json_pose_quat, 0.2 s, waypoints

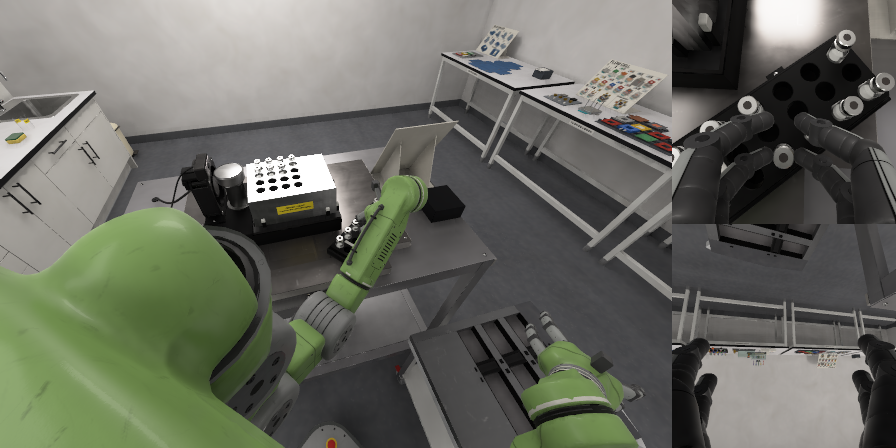R 500 -170 1177, 79 -22 -57, 28 96 0, 126, tips 18 -74 147, 18 74 147, -18 74 147, -18 -74 147. L 569 338 1114, 26 43 -87, 85 -53 0, 17, tips 18 16 147, 18 -17 146, -18 -17 146, -18 17 147. Base. Head 42 46. Camera 93 54 1683, 52 46 -72, 67 -74 0
{"right": {"position": [0.500, -0.170, 1.177], "rotation": [0.457, 0.124, 0.879, -0.063], "gripper": 0.126, "thumb": [0.018, -0.074, 0.147], "index": [0.018, 0.074, 0.147], "middle": [-0.018, 0.074, 0.147], "ring": [-0.018, -0.074, 0.147]}, "left": {"position": [0.569, 0.338, 1.114], "rotation": [0.128, -0.844, -0.469, -0.226], "gripper": 0.017, "thumb": [0.018, 0.016, 0.147], "index": [0.018, -0.017, 0.146], "middle": [-0.018, -0.017, 0.146], "ring": [-0.018, 0.017, 0.147]}, "base": [0.000, 0.000, 0.000], "head": [0.732, 0.803]}

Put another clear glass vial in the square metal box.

{"right": {"rotation": [0.456, 0.124, 0.879, -0.064]}, "left": {"gripper": 0.010, "thumb": [0.018, 0.013, 0.146], "index": [0.018, -0.013, 0.146], "middle": [-0.018, -0.013, 0.145], "ring": [-0.018, 0.013, 0.146]}}
